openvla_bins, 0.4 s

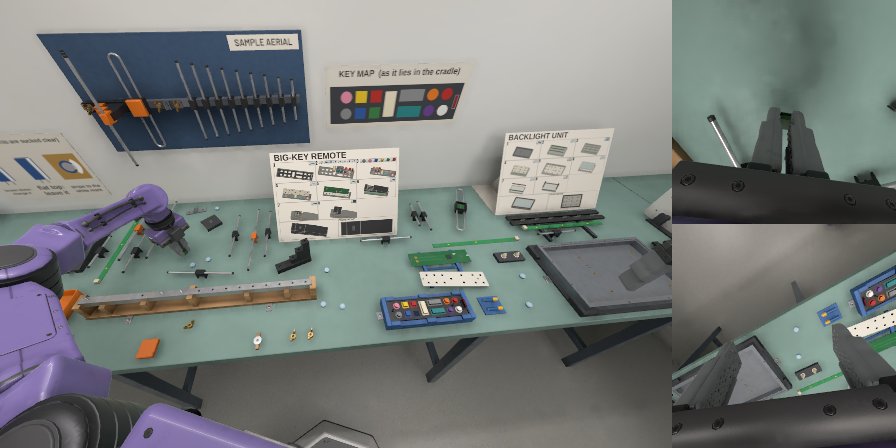R 537 102 400, 0 70 71, -97 -18 17, 94. L -496 84 800, 0 70 72, 44 -64 62, 11. Base. Head 14 46. Camera 1522, 0 -70 -72

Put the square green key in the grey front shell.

128 128 128 128 128 128 255 176 117 97 127 124 124 22 128 128 128 128 128
